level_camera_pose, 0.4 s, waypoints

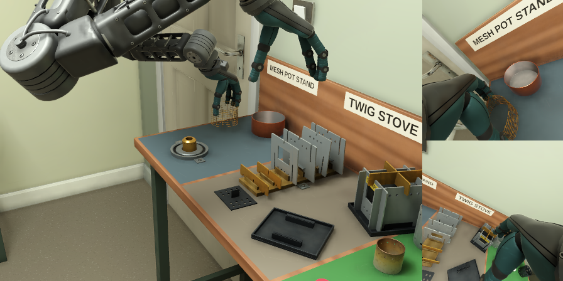R 135 247 824, 0 100 0, 98 0 22, 96, tips 15 -12 123, 21 106 124, 4 106 125, -13 107 122. L 47 494 1307, -1 100 0, -62 -1 -79, 81, tips 15 1 125, 21 -93 125, 4 -96 125, -13 -89 121. Base. Camera 571, 0 42 91, 100 0 0
R534562456500600500598500522096t500500500i500500500m500500500r500500500 L512623577499600500438499421081t500500500i500500500m500500500r500500500 B500500500

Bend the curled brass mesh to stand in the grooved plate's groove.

L504614565499600500424499435067t500496501i500501500m500502500
